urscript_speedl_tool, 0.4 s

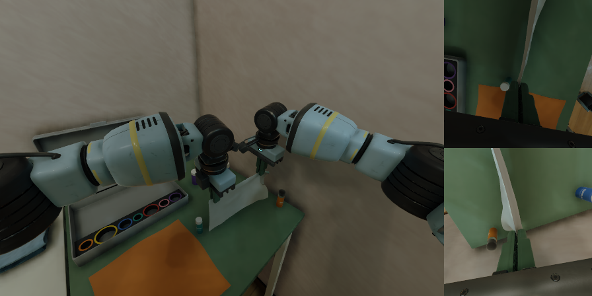R 136 339 471, 1 99 17, -62 -13 77, 2. L -19 340 346, 0 99 17, 61 13 -78, 3. Base. Head -7 28. Camera 1274, 0 47 88, 100 0 0

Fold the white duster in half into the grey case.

speedl(in_tool([0.009, 0.013, -0.139, -0.43, 0.10, 0.26]), a=5) # right
rq_move(242) # right
speedl(in_tool([-0.007, -0.060, -0.134, 0.43, -0.10, 0.26]), a=5) # left
rq_move(244) # left
set_base([0.000, 0.000, 0.000])
set_head([0.00, 0.00])
